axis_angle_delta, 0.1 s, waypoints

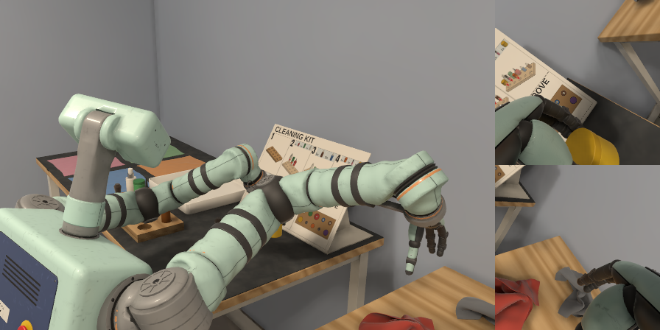R 527 -441 1032, 0 0 -100, 100 0 0, 81, tips 13 -10 103, 18 89 104, 3 90 105. L 656 10 913, 0 0 -100, -93 37 0, 37, tips 13 -10 104, 18 -59 105, 4 -59 105. Base. Camera -238 -751 1461, 68 66 -32, 70 -72 0

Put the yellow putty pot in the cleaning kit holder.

right position: 0.0 0.0 0.0; rotation: -0.57 -0.82 0.09 0.1
left position: -1.0 3.5 3.8; rotation: 0.06 1.00 0.02 0.1; gripper: 2.2; thumb: 0.1 -1.8 -0.3; index: -0.1 1.1 -0.3; middle: 0.0 0.8 -0.2
